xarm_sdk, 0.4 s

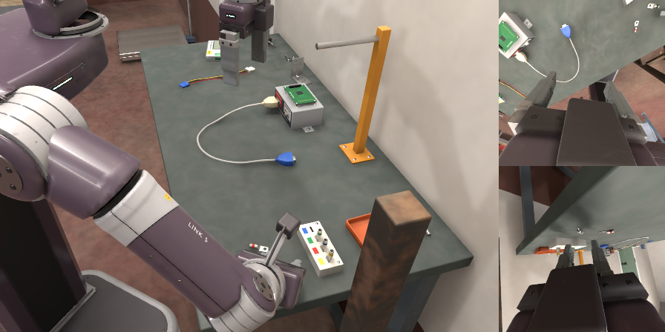R 549 81 46, -9 76 -64, -99 -11 0, 36. L 360 304 254, 0 0 -100, 0 -100 0, 94. Camera 703 -313 606, -37 67 -64, 88 48 0
right.set_servo_cartesian([549.3, 80.6, 45.5, 179.8, 50.1, -83.7])
right.set_gripper_position(326)
left.set_servo_cartesian([359.9, 303.7, 254.1, 179.9, 0.1, 0.0])
left.set_gripper_position(850)

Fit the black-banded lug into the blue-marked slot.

right.set_servo_cartesian([549.2, 80.8, 42.4, 179.7, 50.3, -83.7])
left.set_servo_cartesian([359.8, 304.0, 254.0, 180.0, 0.1, 0.0])
